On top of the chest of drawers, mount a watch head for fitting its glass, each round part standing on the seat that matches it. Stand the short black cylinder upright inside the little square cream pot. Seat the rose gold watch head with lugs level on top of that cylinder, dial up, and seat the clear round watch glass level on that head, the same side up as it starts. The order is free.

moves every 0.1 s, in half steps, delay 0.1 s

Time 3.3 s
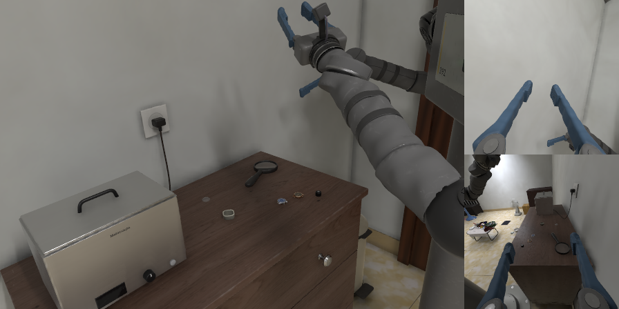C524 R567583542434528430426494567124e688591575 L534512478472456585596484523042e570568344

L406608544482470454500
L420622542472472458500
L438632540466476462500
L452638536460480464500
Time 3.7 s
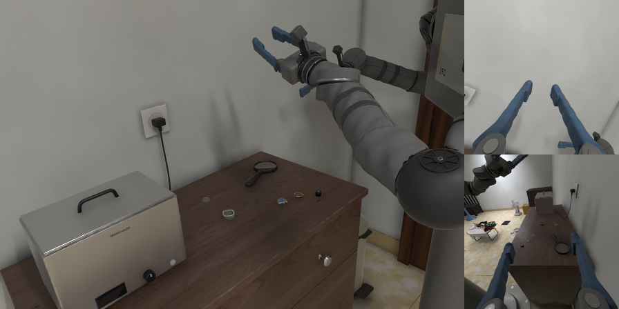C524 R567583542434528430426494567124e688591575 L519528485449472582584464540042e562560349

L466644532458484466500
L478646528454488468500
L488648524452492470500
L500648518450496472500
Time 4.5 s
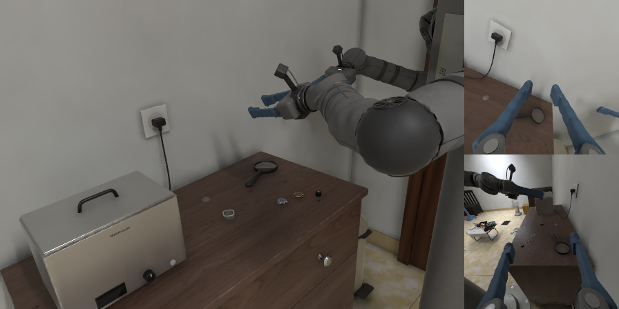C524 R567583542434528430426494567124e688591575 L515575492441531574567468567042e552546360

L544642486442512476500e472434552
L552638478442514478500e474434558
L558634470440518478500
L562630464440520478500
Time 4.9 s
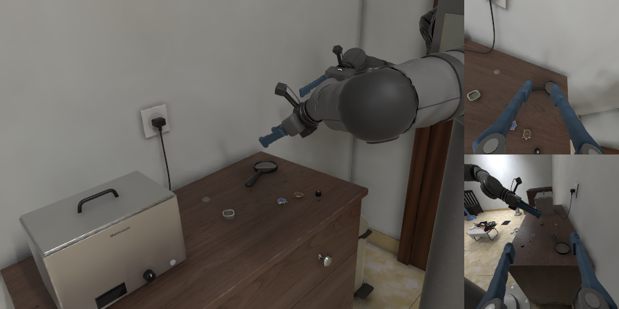C524 R567583542434528430426494567124e688591575 L522598490451560563568481570042e547538368

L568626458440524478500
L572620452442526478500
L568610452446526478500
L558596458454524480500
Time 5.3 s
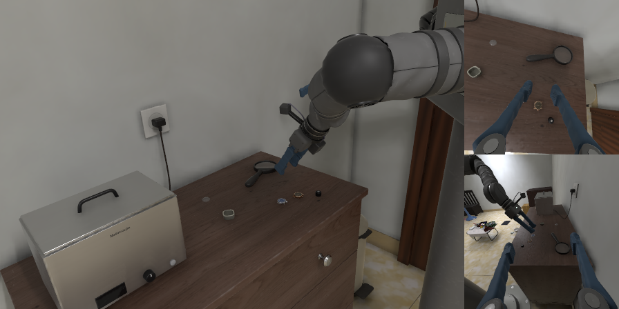C524 R567583542434528430426494567124e688591575 L533619484467583546576495565042e544529378

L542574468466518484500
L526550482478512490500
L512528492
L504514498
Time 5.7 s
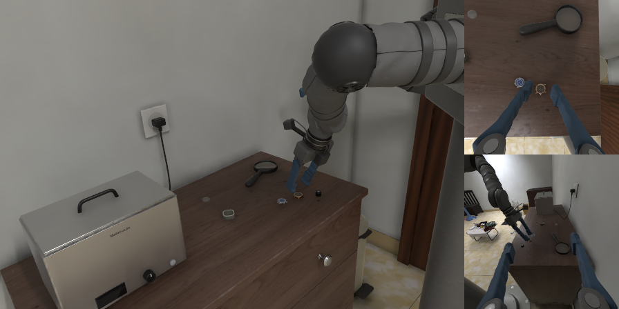C524 R567583542434528430426494567124e688591575 L539631479478592532582500557042e543525388

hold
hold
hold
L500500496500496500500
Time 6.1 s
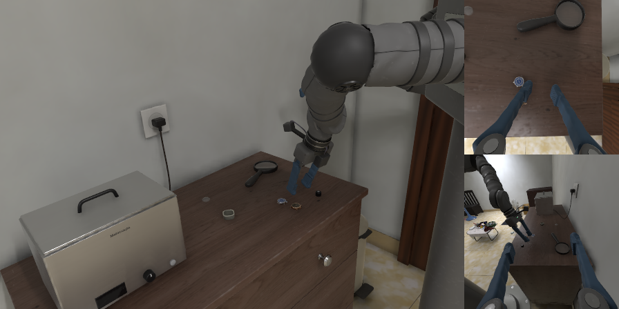C524 R567583542434528430426494567124e688591575 L540632479478593531582500557042e542525389

L498498490500490500500
L492496476500480500500
L488492462500472500500
L484490450500464500500
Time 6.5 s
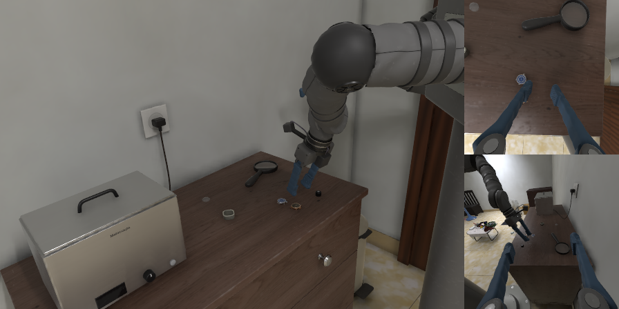C524 R567583542434528430426494567124e688591575 L539631476477593530578500562042e543525389

L484490446500462500500
L484496448500462500500
L486504456500466500500
L490510470500474500500
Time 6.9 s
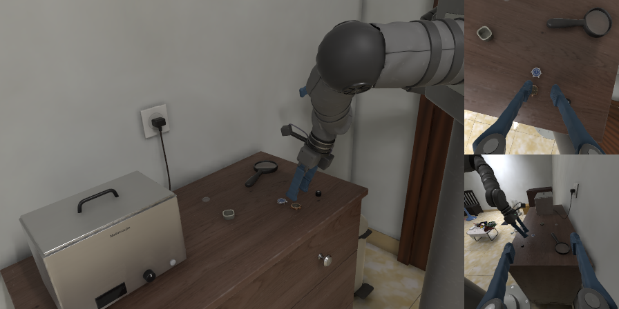C524 R567583542434528430426494567124e688591575 L537630468471593525564500577042e543525383

L494510484498484500500
L498508494498492500500
L500504498
hold
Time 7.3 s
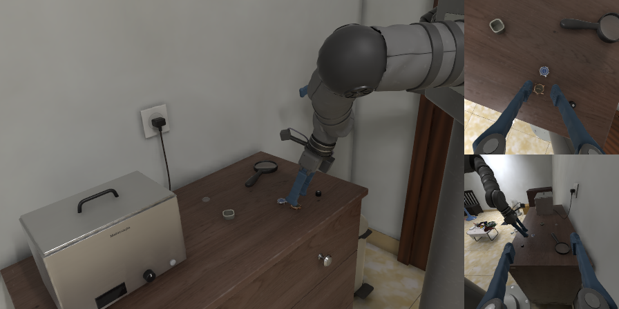C524 R567583542434528430426494567124e688591575 L535632465469593521557500582042e543526382

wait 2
L498502500
L494506500
L492508502
L490510502
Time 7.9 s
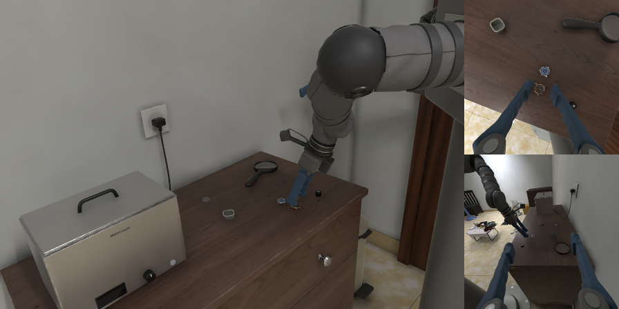C524 R567583542434528430426494567124e688591575 L535632465469593521556500583042e543526383

L490510502
L490512502
L492512500
L496514500
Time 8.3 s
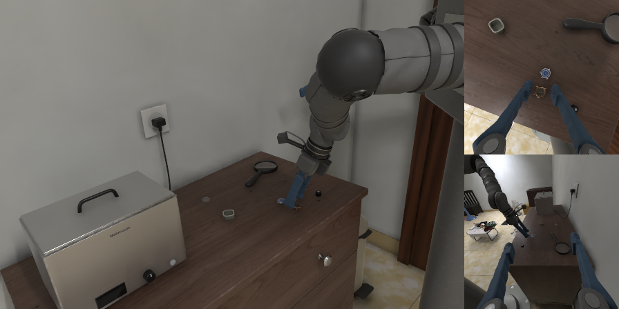C524 R567583542434528430426494567124e688591575 L534634466469593521556500583042e543527383

L498514500
L500516500
L500516500
L502516500
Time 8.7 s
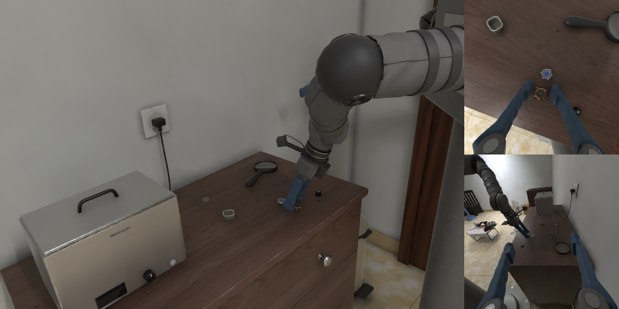C524 R567583542434528430426494567124e688591575 L533636465469593521556500583042e543529383

L500516500
L500514500
L500500500
hold
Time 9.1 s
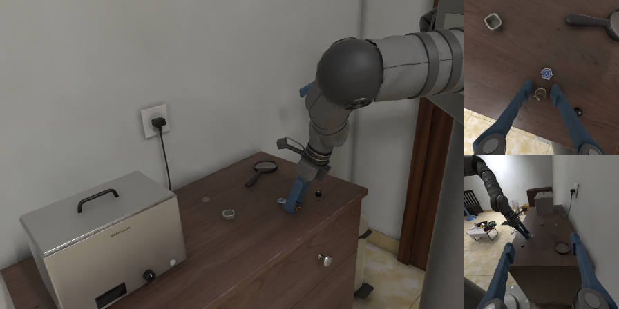C524 R567583542434528430426494567124e688591575 L533637465469593521556500583042e543530383

hold
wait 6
L500500500500500500479
hold
hold
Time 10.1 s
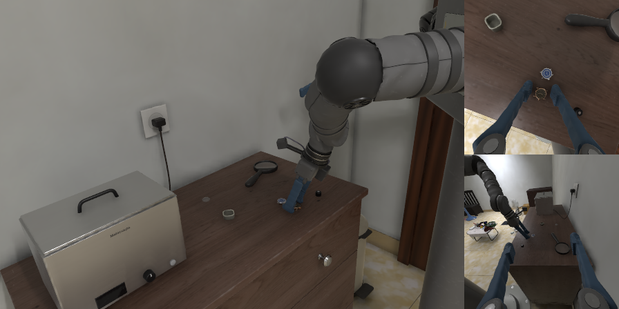C524 R567583542434528430426494567124e688591575 L533637465469593521556500583042e543530383

hold
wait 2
L500488500500500500496
L506476498
L530468488
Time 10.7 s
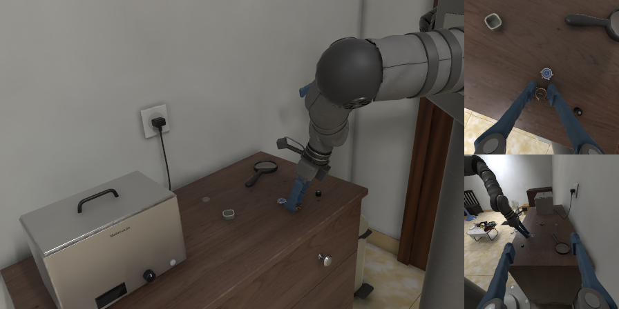C524 R567583542434528430426494567124e688591575 L533637465469593521556500583024e543530383

L558468476500502500500
L580482466500504500500
L586498464
L574518470500504498500
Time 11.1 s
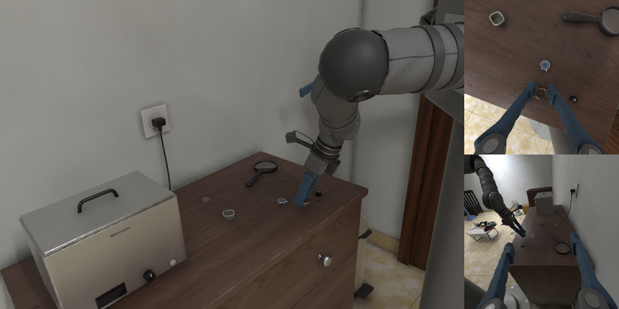C524 R567583542434528430426494567124e688591575 L540632463469593522557500582024e544527380

L552530480
L530530488
L514522494
hold
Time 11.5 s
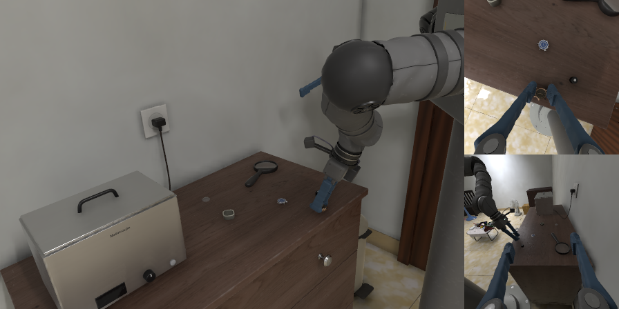C524 R567583542434528430426494567124e688591575 L550636459470593522558500581024e544531378

L502504500500500500510
hold
hold
hold
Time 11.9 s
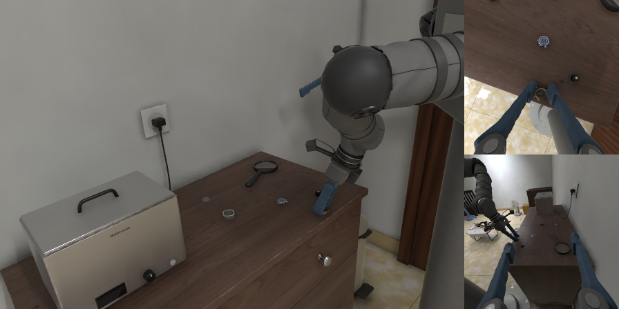C524 R567583542434528430426494567124e688591575 L551637458470593522558500581028e544532378

hold
hold
L500486502
L502472510500502500500
L506458542502510502500
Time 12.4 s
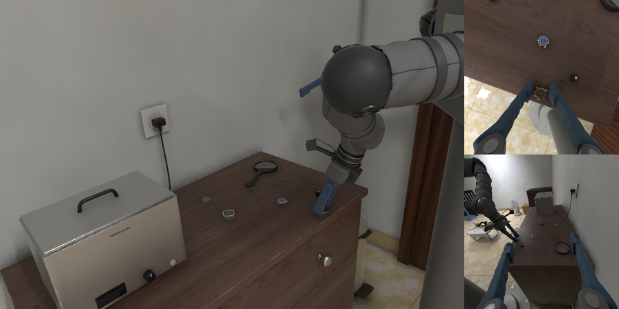C524 R567583542434528430426494567124e688591575 L551636458470593522558500581034e544532378

L512454576504518504500
L516464602504524506500
L518480608504524506500
L516496584504520506500
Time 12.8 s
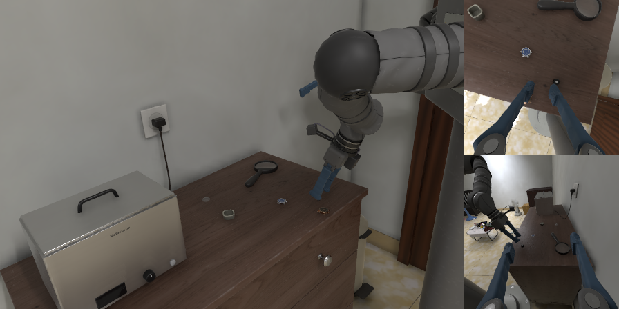C524 R567583542434528430426494567124e688591575 L553630470470592526566500575034e543527386

L510506552
L506508524
hold
hold
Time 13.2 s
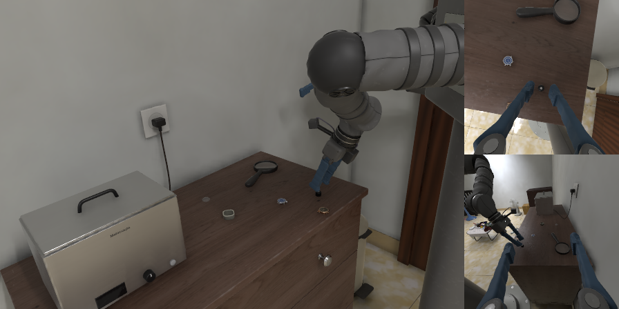C524 R567583542434528430426494567124e688591575 L554630479470591530571500571034e542529395

L500502500
hold
L500500500500502500500
L500500500
hold
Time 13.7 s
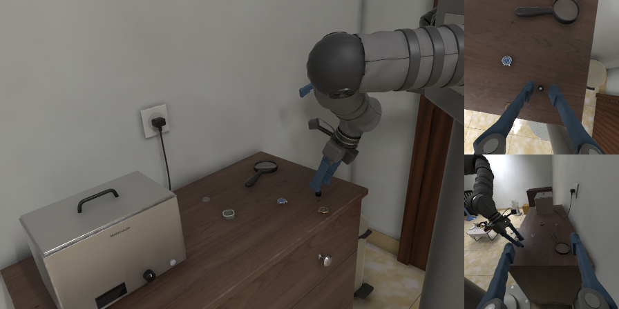C524 R567583542434528430426494567124e688591575 L554631479470591530571500570034e542529395

hold
L496506504
L492512506
L490524510
L488530510
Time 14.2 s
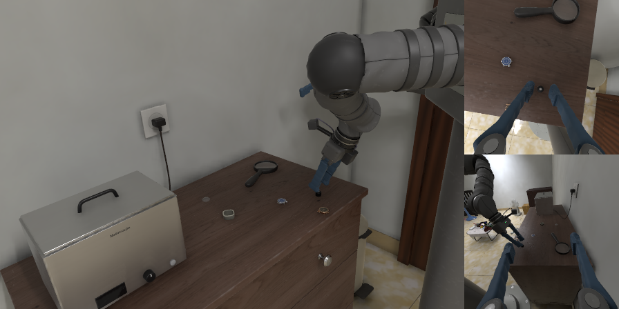C524 R567583542434528430426494567124e688591575 L554631480470591530572500570034e542530395

L492528508
L496520506
L498512502
hold
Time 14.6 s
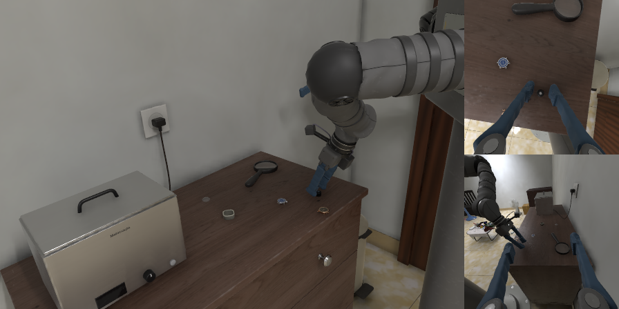C524 R567583542434528430426494567124e688591575 L553636481470591530572500570034e542533397

hold
L500500500
L500500500500500500478
hold
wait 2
